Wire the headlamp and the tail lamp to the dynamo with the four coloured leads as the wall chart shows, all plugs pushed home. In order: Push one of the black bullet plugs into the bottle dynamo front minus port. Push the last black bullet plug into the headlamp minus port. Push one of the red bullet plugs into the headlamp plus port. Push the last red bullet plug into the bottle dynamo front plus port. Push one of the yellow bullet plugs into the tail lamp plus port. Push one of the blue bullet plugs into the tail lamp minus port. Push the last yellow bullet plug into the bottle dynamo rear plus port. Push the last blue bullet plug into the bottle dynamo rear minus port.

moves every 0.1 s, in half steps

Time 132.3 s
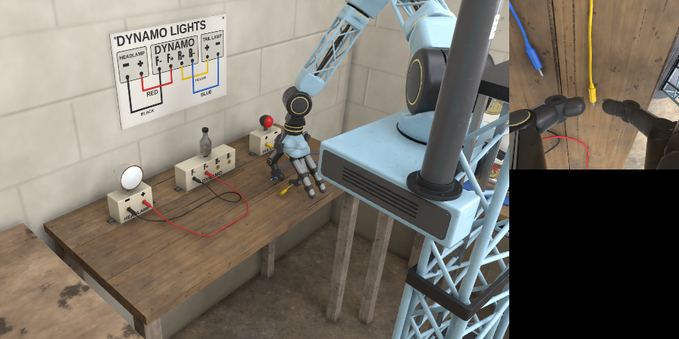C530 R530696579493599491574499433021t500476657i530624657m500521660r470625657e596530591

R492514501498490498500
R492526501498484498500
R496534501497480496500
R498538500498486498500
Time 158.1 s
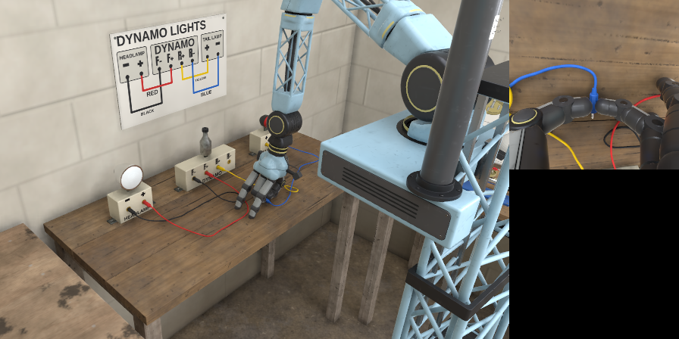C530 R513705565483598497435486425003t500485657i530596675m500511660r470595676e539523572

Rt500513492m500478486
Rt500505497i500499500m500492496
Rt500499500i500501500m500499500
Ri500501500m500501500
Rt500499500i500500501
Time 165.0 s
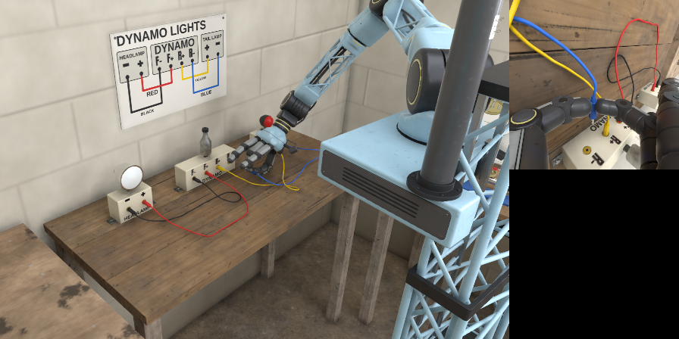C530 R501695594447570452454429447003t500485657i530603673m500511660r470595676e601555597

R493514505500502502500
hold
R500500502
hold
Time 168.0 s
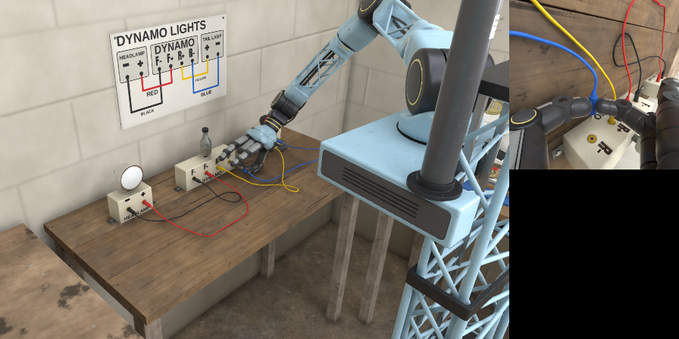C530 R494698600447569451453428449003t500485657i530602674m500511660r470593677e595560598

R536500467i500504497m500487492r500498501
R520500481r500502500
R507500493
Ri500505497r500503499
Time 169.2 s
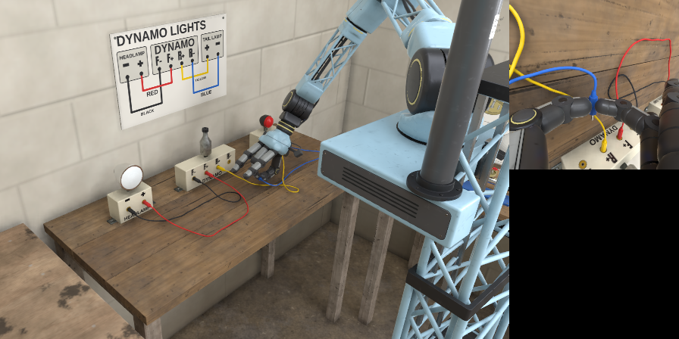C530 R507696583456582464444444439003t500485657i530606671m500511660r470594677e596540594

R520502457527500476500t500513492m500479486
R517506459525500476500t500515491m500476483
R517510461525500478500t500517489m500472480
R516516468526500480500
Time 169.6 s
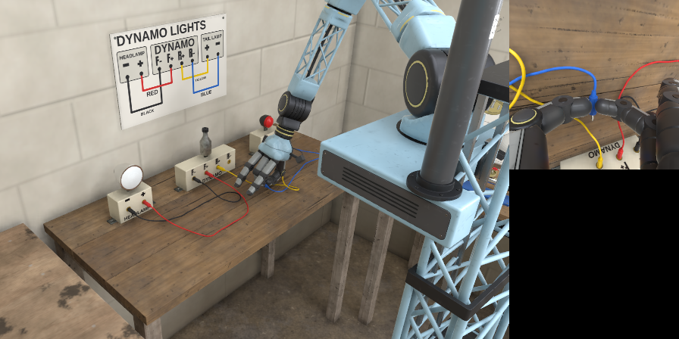C530 R512697574470594482437466430003t500485657i530603674m500511660r470594677e575525587

R512522472524500481500
R511524474522500481500
R509526477520500483500e382496449
R506526485513500488500e423510470
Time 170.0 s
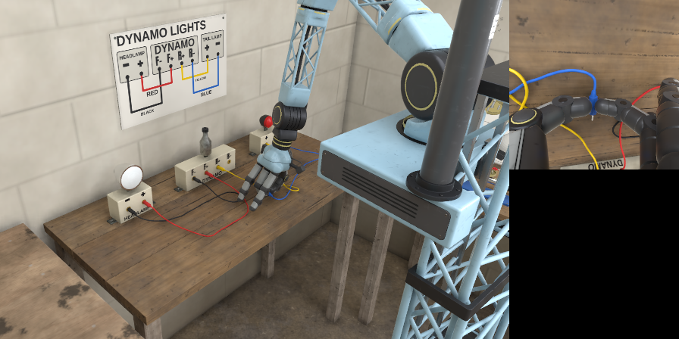C530 R515703569481598497434485427003t500485657i530603674m500511660r470594677e551522578

R505526493e462520491
R502518500502500498500t500516489m500475481
Rt500512492i500503498m500479486r500497501
Rt500511493m500481487r500498501
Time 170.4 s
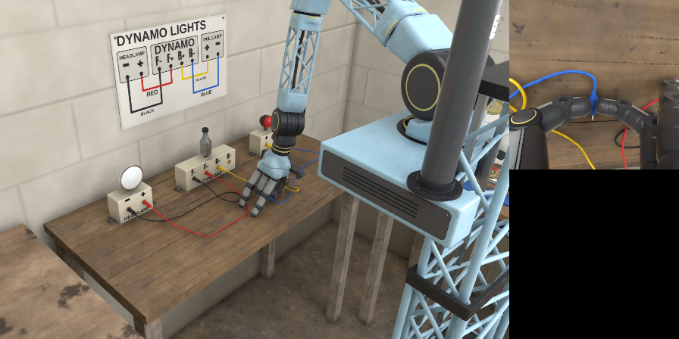C530 R516706568484599499433488427003t500485657i530604673m500511660r470593677e547524577

Rt500513492i500503498m500479485r500499500
R500500500500500500500t500514491m500476483r500501499
Ri500504498
Rr500502499
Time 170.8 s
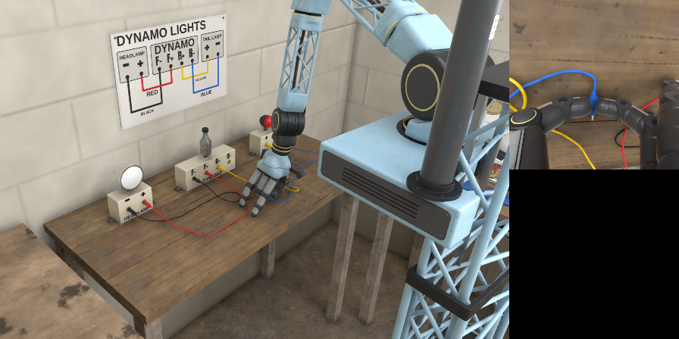C530 R516706568483599499433488427003t500485657i530604673m500511660r470593677e547524577

hold
hold
Rt500509495m500485491
Rt500502499i500499501m500497499r500499500
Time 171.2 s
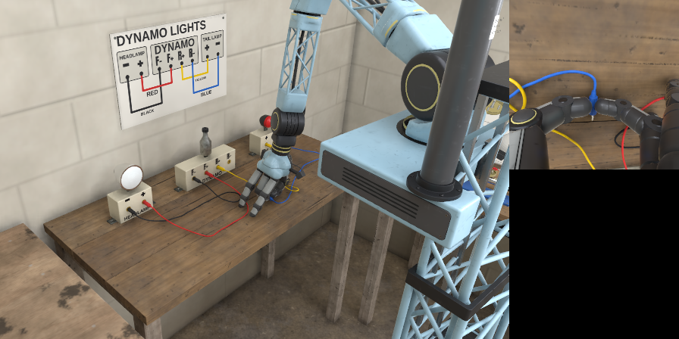C530 R516706568484599499433488426003t500485657i530607671m500511660r470594676e547524577

Rt500499500m500500501
Rm500501500
Rt500499500
Rt500498500m500501499
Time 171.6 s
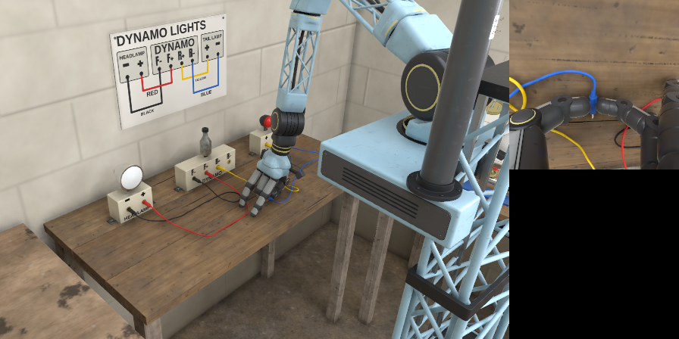C530 R516706568484599499433488426005t500483657i530605672m500512661r470593676e547524577

Rt500495500i500502499m500505500r500503499
Rt500491501i500513491m500510500r500513494
Rt500492500i500511492m500510500r500522488
Rt500496500i500513490m500506500r500518490
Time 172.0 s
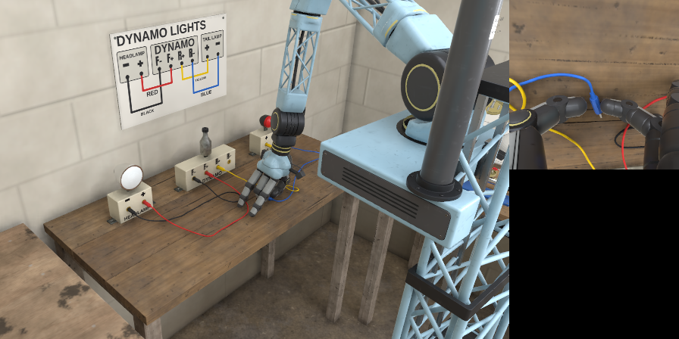C530 R516706568484599499433488427017t500478658i530611668m500518660r470600673e547524577

Ri500509492r500515490
Ri500509493r500512491
R500500500502500498500i500505496r500510492
R502500498507500493500i500505496
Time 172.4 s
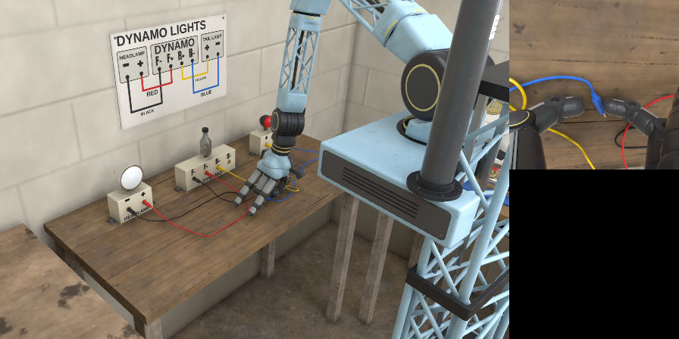C530 R516706568484599499433489426023t500475657i530620661m500522660r470622659e546524576

R503502496511500490500i500505496
R505506495511500492500
R508506499507500493500
R506504499503500496500
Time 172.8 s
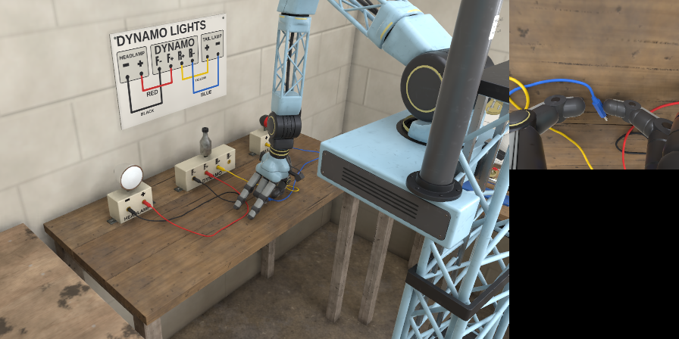C530 R517706568490599506433497426023t500476657i530624657m500522660r470624657e535523570

Rt500500501
hold
hold
R500500500500492500500
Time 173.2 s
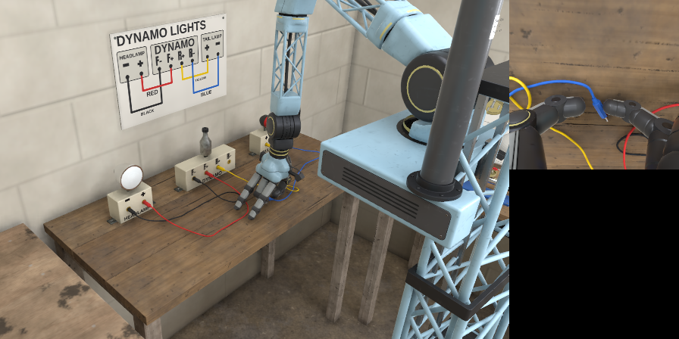C530 R517706568490599507433498426022t500476657i530625657m500522660r470624657e534523569

R500496498500482500500t500499501
R498494498500466500500
R496494501500452500500
R496500501500446500500
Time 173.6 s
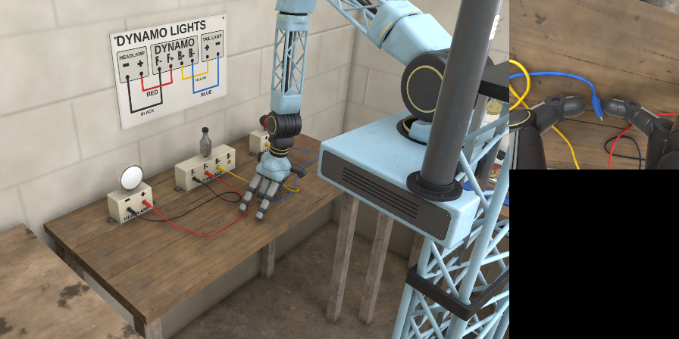C530 R517706568489599505448498415023t500476658i530625657m500522660r470624657e535522569

R498504500500450500500
R500506500500468500500
R500506500500486500500
R500504500
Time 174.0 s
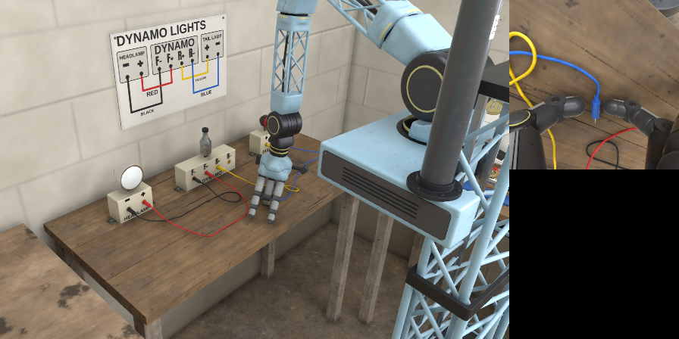C530 R517706568488599501477499403023t500476658i530625657m500522660r470624657e535523569

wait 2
Rt500503500m500496500
Rt500505500m500495500
hold
Rm500495500
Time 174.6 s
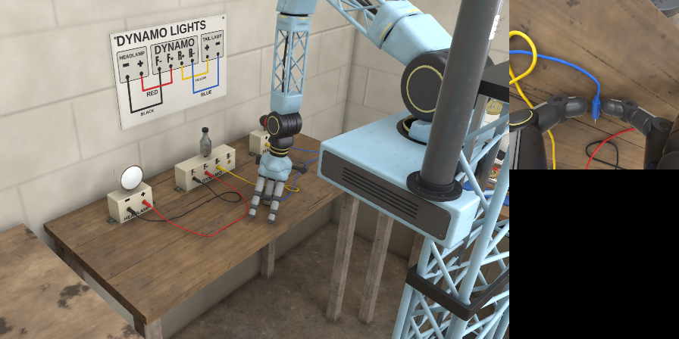C530 R517706568488599501477499403015t500479657i530625657m500518660r470624657e535523570

Rt500503500m500496500
Rm500496500
Rt500503500m500496500
Rt500503501m500496501
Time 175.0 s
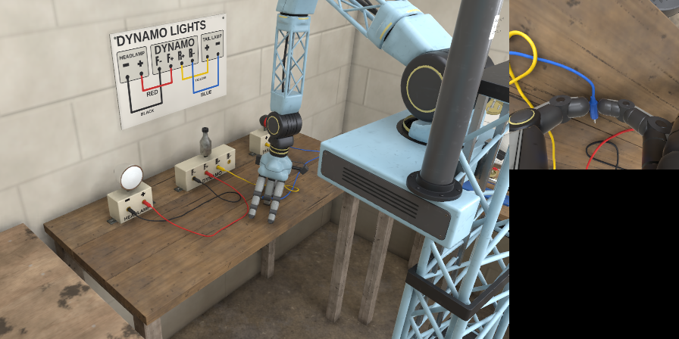C530 R517707568488599501477499403009t500482657i530625657m500514659r470624657e535523570

Rt500499500m500500501
Rt500505497i500497502m500490494r500497502
R500504500t500511493i500494505m500480487r500493506
Rt500517489i500493506m500473480r500492506
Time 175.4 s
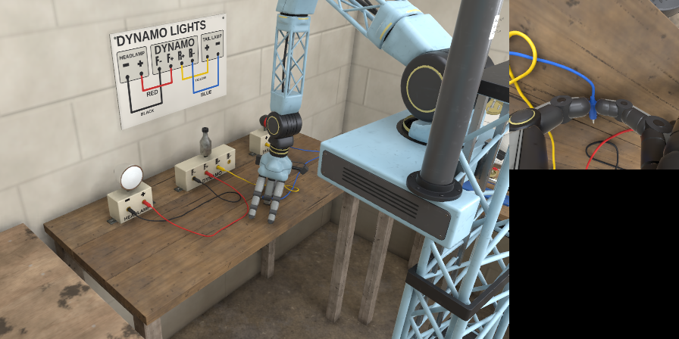C530 R517707568488599501477498403004t500483657i530623658m500511659r470621659e535523570

R500490500500500500500t500516490i500492506m500476483r500492506
R498472502t500517490m500474482r500492506
R495458507494504501500t500517491i500492506r500492505
R490452515484512504500i500492505r500492505
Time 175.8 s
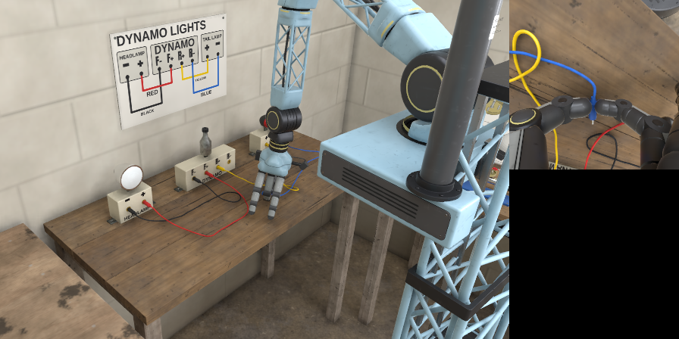C530 R516702568488599500476497403003t500485656i530615664m500511659r470612667e538518569

R489454524475516507500i500492505r500492505
R488456530471518508500i500492505m500473481r500492505e614490549
R485464536467520510500i500492505r500492505e608508550
R477474541466522515500i500492505r500491504e606528552
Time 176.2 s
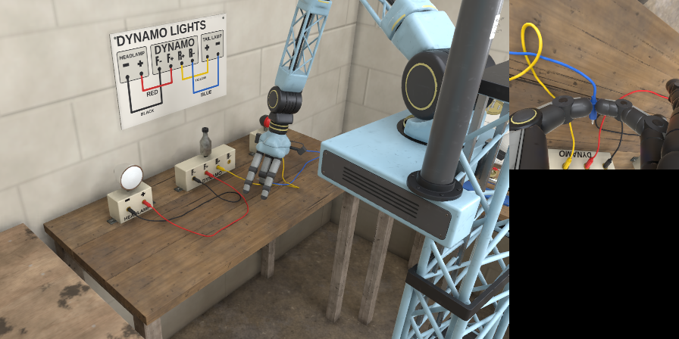C530 R513693573483597485466480408003t500485656i530607670m500511659r470603672e559515578

R474482548464524517500i500492504r500493504
R473492556460526519500i500492504r500495502
R472502560459528524500
R471516558459528526500
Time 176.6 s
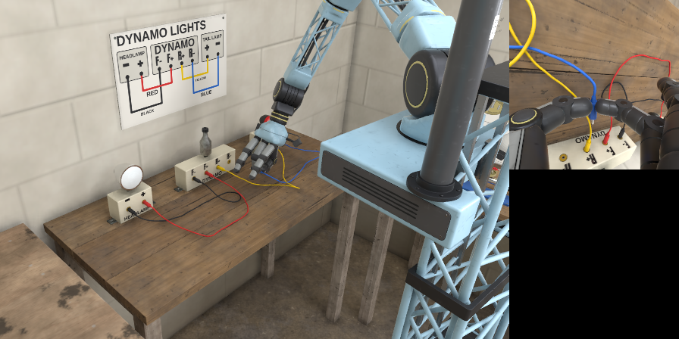C530 R506690584465585462454449428003t500485656i530596675m500511659r470595676e580528589

R473532552463528527500
R475540542471524524500
R481534527484514514500
R486524516
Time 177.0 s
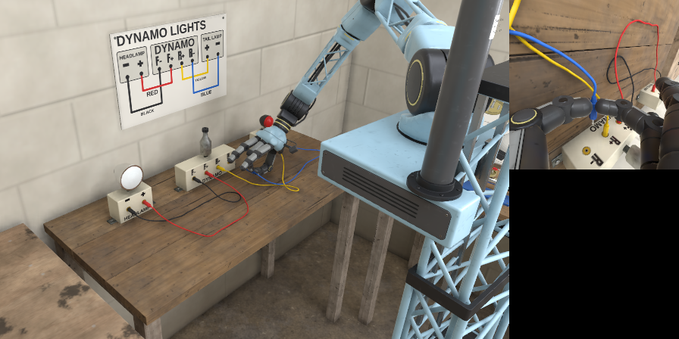C530 R501696593447570452453429448003t500485656i530595676m500511659r470595676e594551597

hold
R498506500500500502500
hold
hold
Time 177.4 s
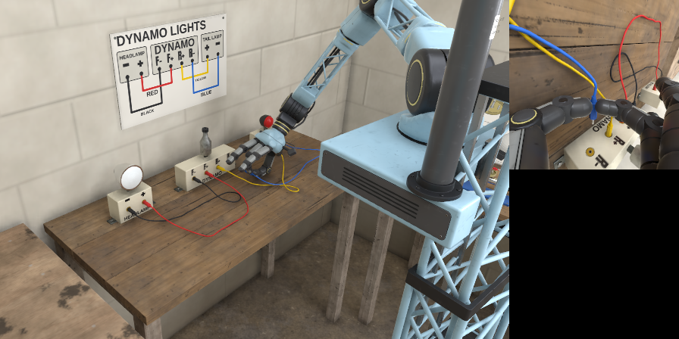C530 R500698594446569452454428448003t500485656i530595676m500511659r470595676e594554597

hold
R484498514497498496500
R470500530495496495500
R459502538e443514498
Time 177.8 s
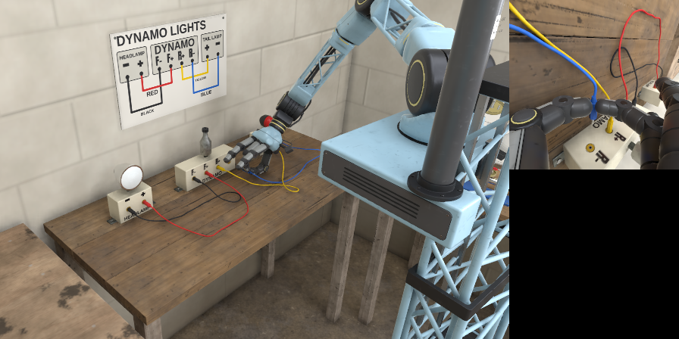C530 R497697597448569450453428449003t500485656i530595676m500511659r470595676e589555597

R458502536
R462500533
R468500529
R477500521i500499500m500472480
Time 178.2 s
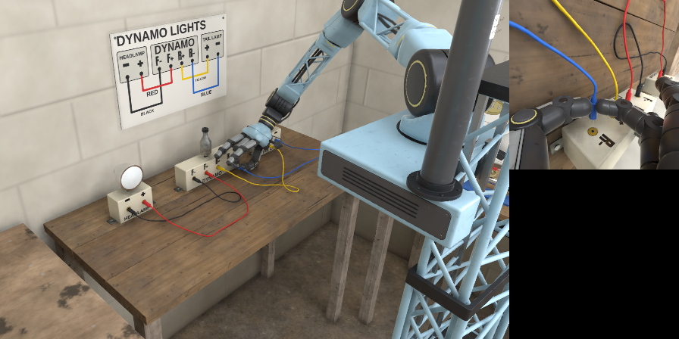C530 R489698605449569449453428449003t500485656i530595676m500511659r470595676e580559596

R483500512
R489500510
R491498511
R488498514
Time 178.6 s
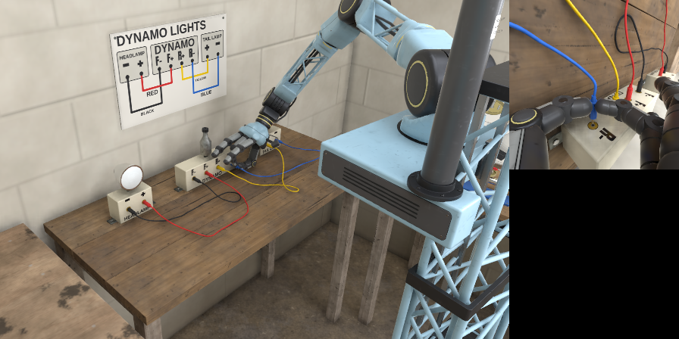C530 R487698606449569449453428449003t500485657i530594676m500511660r470595676e579560596

R484498516
R484498516
R486498516
R488498514
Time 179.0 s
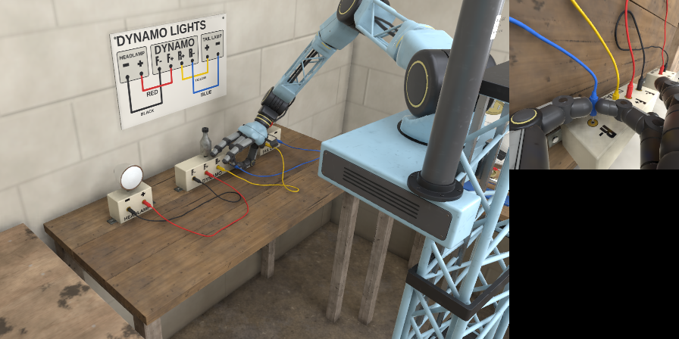C530 R485698607449569449453428449003t500485657i530594676m500511660r470595676e578561596

hold
hold
R497498506
R504498499
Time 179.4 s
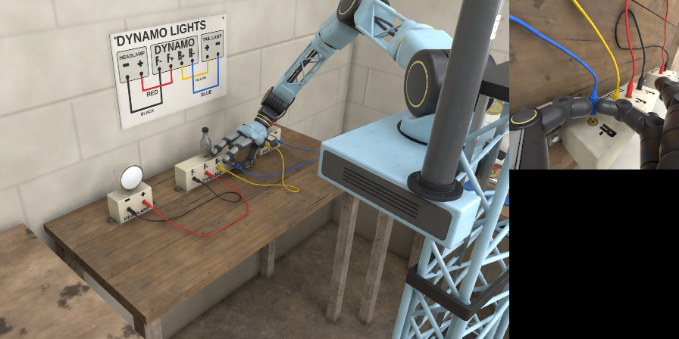C530 R485698607448569450453428449003t500485657i530594676m500511660r470595676e578560596

R520498485
R536500467
R547500457
R546498455
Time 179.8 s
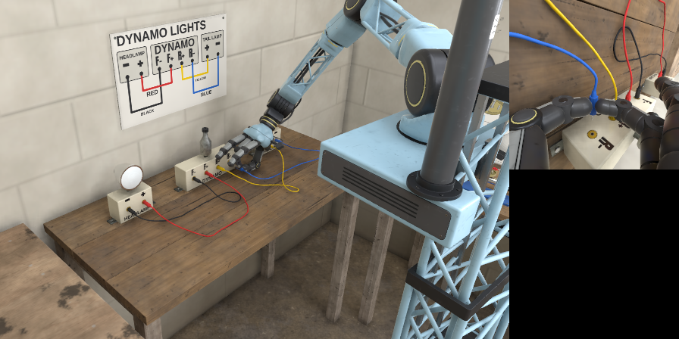C530 R490698603448569450453428449003t500485657i530594676m500511660r470595676e584557597

R543500462
R536500467e520482499
R522500481e506490499
Re500498500
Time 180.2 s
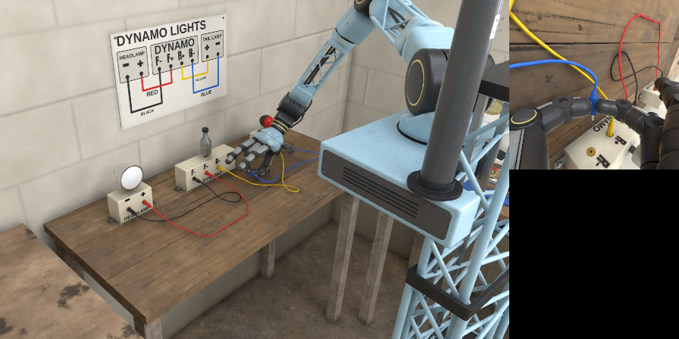C530 R499698595448569450453428449003t500485657i530594676m500511660r470595676e590553597

hold
hold
hold
hold
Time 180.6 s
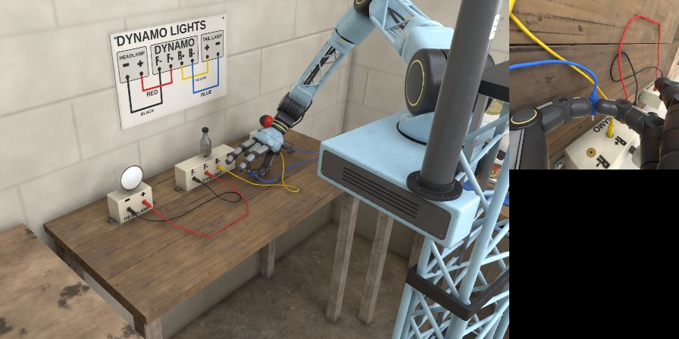C530 R499698595448569450453428449003t500485657i530594676m500511660r470595676e590553597

R514494486
R528488470502500498500
R534486451515502488500e513436488
R534488437529504476500e479402477
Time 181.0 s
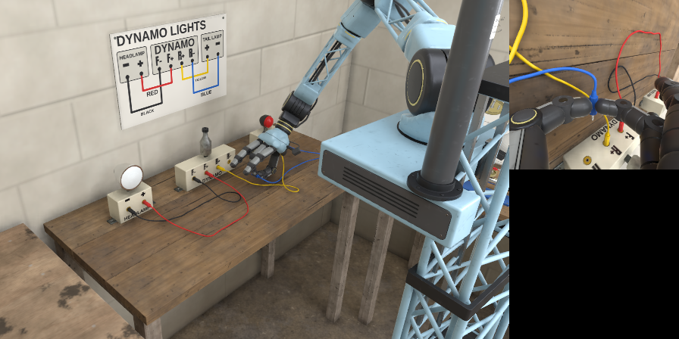C530 R505696588452576456448435444003t500485657i530594676m500511660r470595676e593547596

R529492434536504471500e441388466
R526498440537502473500
R525506446535500473500
R524512452533502473500
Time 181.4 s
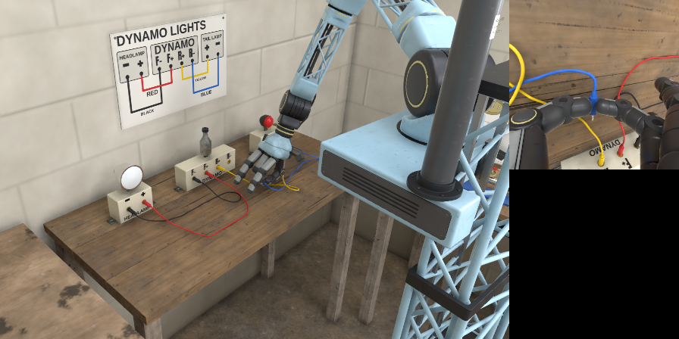C530 R512697575468592479437463432003t500485657i530594676m500511660r470595676e578527588

R519520459533502475500
R515528464531500476500
R514532470525500478500e372496451
R508530483517500488500
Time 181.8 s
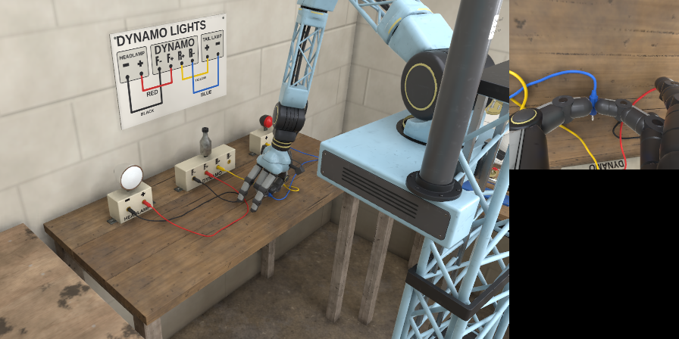C530 R515703568482598498432487428003t500485657i530594676m500511660r470595676e553522579

R507528493
R504518499502500498500
hold
hold
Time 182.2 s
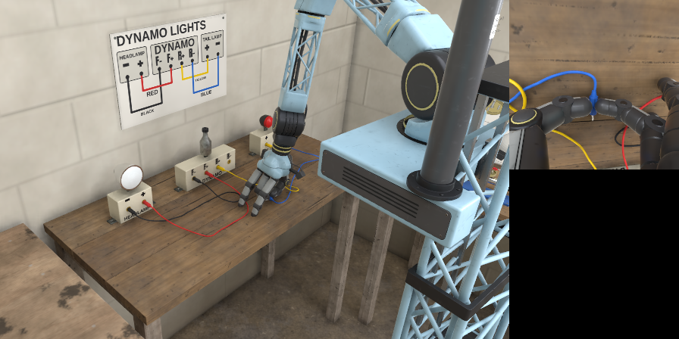C530 R516705568483599499432487428003t500485657i530597675m500511660r470595676e551524579

hold
hold
R500500500500500500500
hold
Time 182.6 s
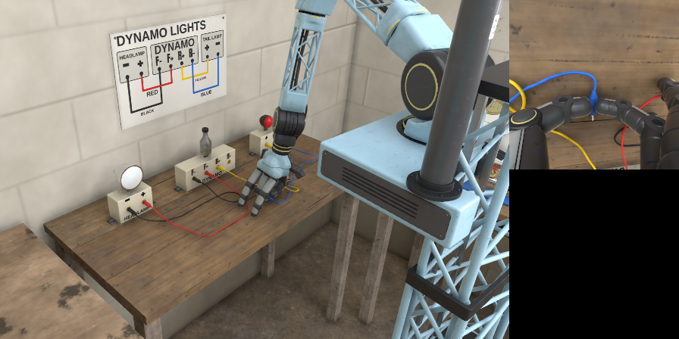C530 R516705568482598498432486428003t500485657i530596675m500511660r470595676e552524579

hold
hold
hold
R500500500500500500500
